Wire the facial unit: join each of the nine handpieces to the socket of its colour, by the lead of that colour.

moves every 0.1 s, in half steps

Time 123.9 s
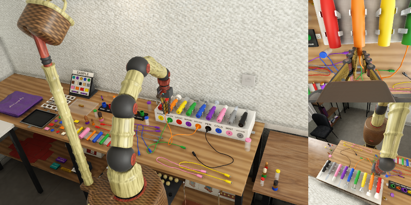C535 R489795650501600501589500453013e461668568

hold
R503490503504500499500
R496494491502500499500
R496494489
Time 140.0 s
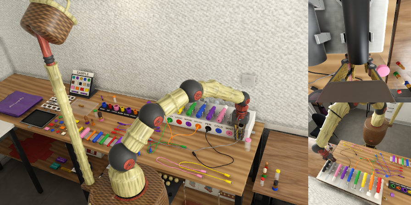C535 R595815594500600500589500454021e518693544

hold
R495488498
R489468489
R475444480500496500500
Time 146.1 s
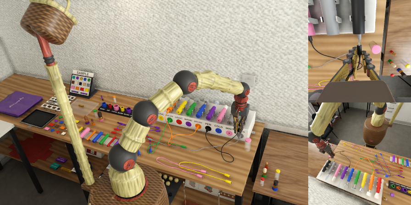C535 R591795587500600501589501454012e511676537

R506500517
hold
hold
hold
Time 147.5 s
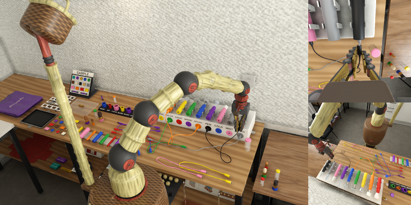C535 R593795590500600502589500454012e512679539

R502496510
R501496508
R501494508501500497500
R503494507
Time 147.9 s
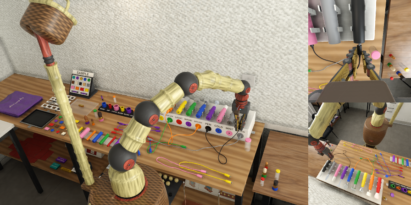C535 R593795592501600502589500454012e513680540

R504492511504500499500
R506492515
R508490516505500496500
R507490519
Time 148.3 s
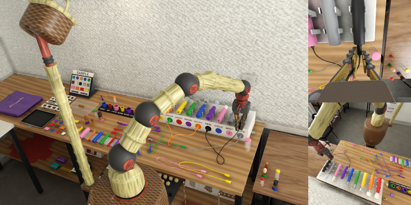C535 R594795593500600502589501454012e513681541

R510488520
R510488522507500495500
R509488518
hold
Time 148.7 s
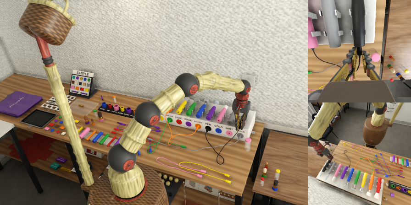C535 R595795594501600502589501454013e514682541

hold
hold
R499490503503500497500
R495492491500500500500
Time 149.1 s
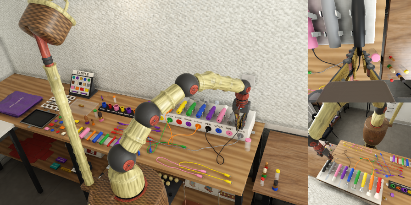C535 R595795594501600502589500454012e514682541

R491494488
hold
hold
R494492496500500500500
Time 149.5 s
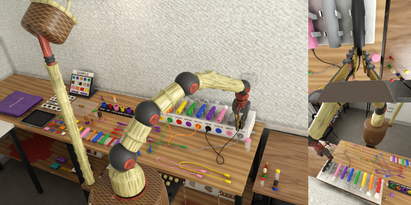C535 R595795594501600503589500454012e513680540

hold
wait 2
R495492493500500500510
hold
hold
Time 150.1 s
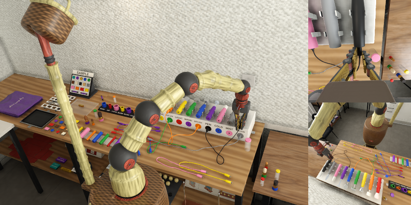C535 R595795594501600503589500454012e513680540

hold
hold
hold
hold
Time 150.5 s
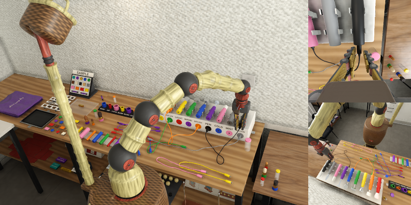C535 R594794593501600503589500454022e513680540

R491486493
R480470480498500501500
R456462459498506501500
R430468439500512500500
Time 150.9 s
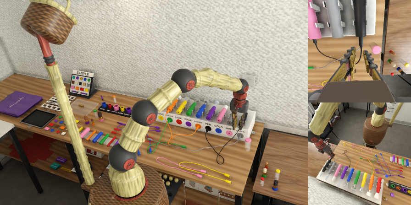C535 R588790588501600502587500451022e509674537

R412478427500528500500
R404488421499546503500
R404494423499562503500
R407496424499570503500
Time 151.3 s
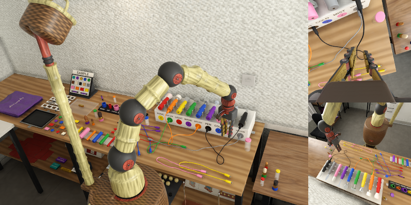C535 R569788572502600502565501424022e497659528

R409494425497574503500
R409494425497576503500
R411494429497576503500
R411494429497576503500
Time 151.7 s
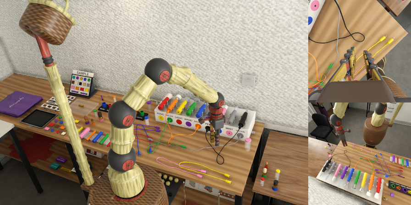C535 R550788557501600501516501401022e484649519

R410496427499574503500
R407498424499574503500
R409506425496568501500
R413516430496558501500
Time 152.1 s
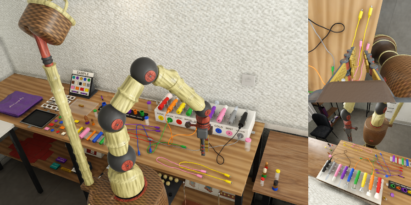C535 R531789541501600500466500406022e471642510

R433524447498542501500
R454528464499526503500
R480520482499512503500
R493508494
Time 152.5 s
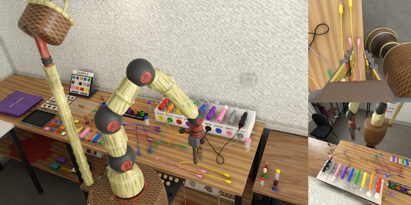C535 R523794535500600500450500413022e468641507

hold
hold
hold
hold
hold
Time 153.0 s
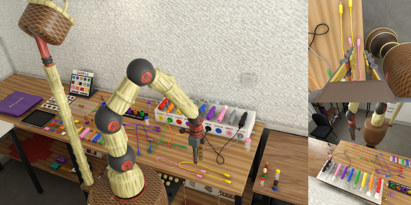C535 R523794535500600500450499413022e468642507

R499498498
hold
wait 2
R498514501500502500500
R498534501499504498500
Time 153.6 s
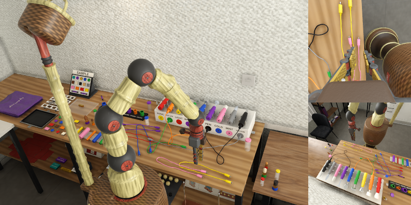C535 R523796535499600499449499414022e469642507

R499558503501506497500
R500574504502508499500
R499580503
R500574500
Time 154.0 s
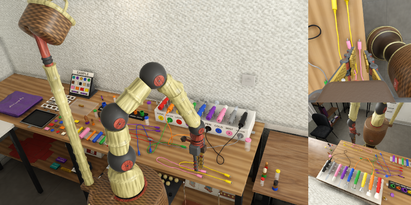C535 R524812536499600500446499416022e479650513

R497560499501500497500
R497550499
R497536499
R497524499
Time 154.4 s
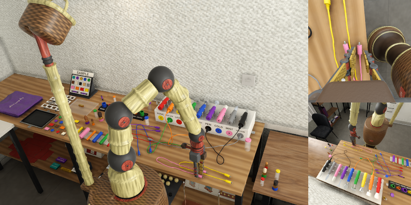C535 R524823536500600500446500416022e487657517

R497510499
hold
hold
hold
R498498501500500500478
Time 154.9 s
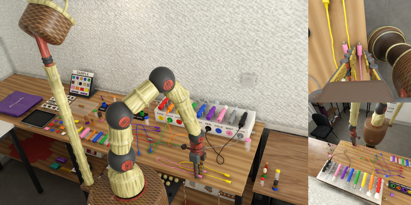C535 R524823536500600500446500416022e488658517

hold
R498498501500502500500
hold
R497496499500500500500
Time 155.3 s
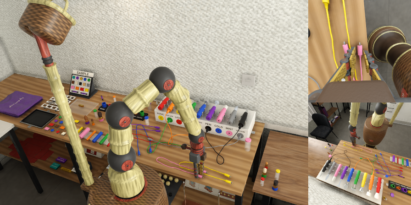C535 R524824536500600500445500416021e488659518

hold
hold
hold
R498476501
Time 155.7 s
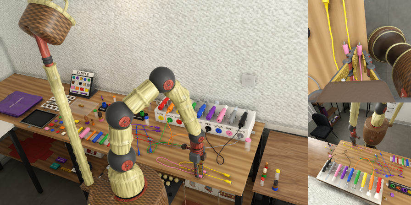C535 R524824536500600500446500416013e488659518

R500448504500498500500
R502416523500488500500
R503402546500476500500
R505412581500460500500
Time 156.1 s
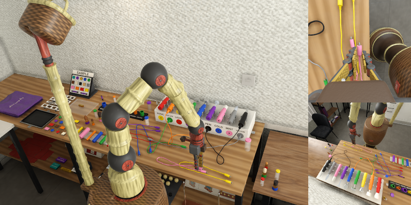C535 R524809541501600500453501412012e478650515

R510438610501446502500
R512466628501434502500
R513482634501428502500
R517488635503424501500
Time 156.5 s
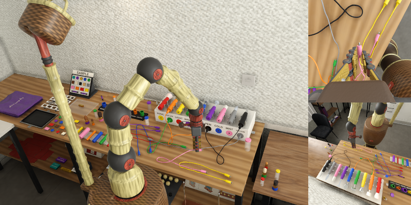C535 R527800566500600499495499400012e477650525

R525488627504422500500
R550482609504420499500
R578472581504420499500
R604464531502424499500
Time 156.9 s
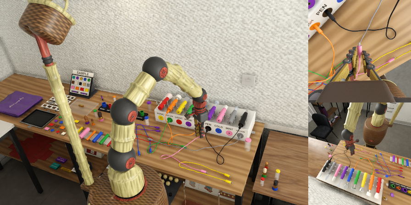C535 R538797589500600500550500413012e482656536

R616466486502430499500
R622488471502436499500
R616520484502444499500
R595560513501460497500
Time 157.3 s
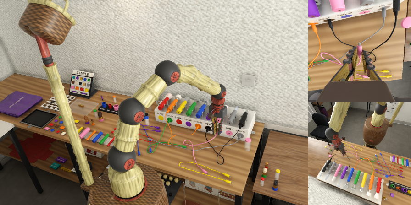C535 R562794586499600501583501445012e496663535

R570584538500476496500
R546582547499488496500
R532566544
R522542535
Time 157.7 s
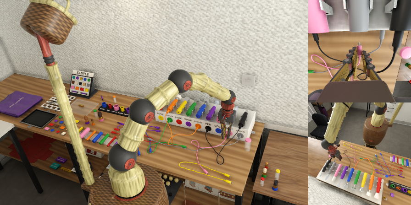C535 R575811594500600500589500455012e507679543

R511528524
R503512514
hold
R498496501
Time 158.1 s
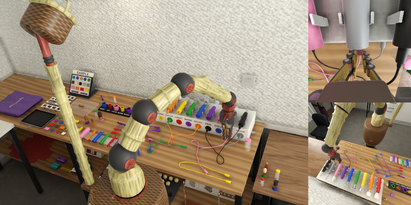C535 R577815597500600501589500455012e509684546

hold
R498496501
R500496504
R499496509
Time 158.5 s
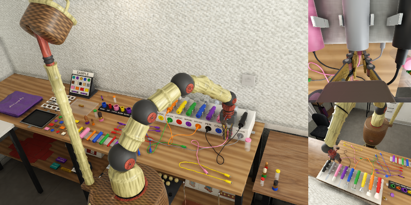C535 R578815598500600501589500455012e509684546

R500496511
R502496510
R503494507
R503494507502500499500
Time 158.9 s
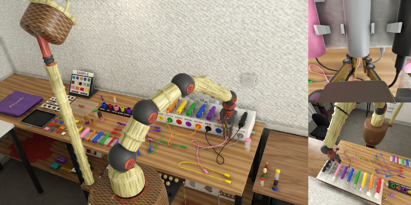C535 R579815600500600501589500455012e509685547

R501494508
R502494510
R505494513503500497500
R506494515
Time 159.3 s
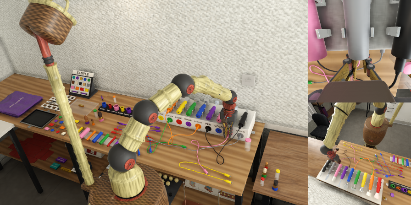C535 R579815601500600501589500454012e510686548

R506492517
R507492519506500498500
R510492522
R510490522
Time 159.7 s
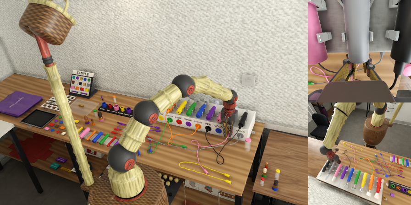C535 R580815602500600501589501454012e510688548

R509490522505500496500
hold
hold
hold
R500494506505500496500
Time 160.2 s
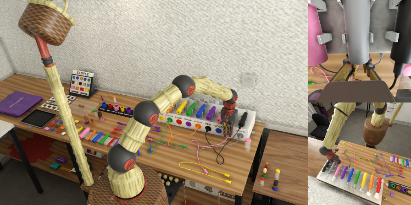C535 R580815602500600501589500454012e510689549

R496498495501500497500
R493498494
R493498494
hold
